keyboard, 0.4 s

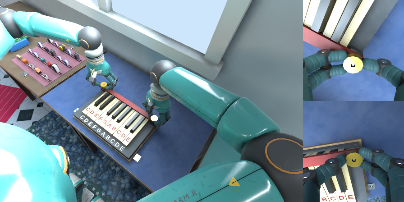R 48 545 309, -2 100 1, 73 2 -68, 20, tips 0 -20 145, 12 17 146, -12 17 146. L -170 564 464, 3 100 -1, -99 3 15, 20, tips 0 20 129, 12 -17 130, -12 -17 130. Base. Camera 619, 5 82 57, 100 -7 0

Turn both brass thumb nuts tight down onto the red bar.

R> q29 z11 thumb 0 -7 1 index 0 7 1 middle 0 8 1 L> q28 z12 thumb 0 7 0 index 0 -7 0 middle 0 -7 0
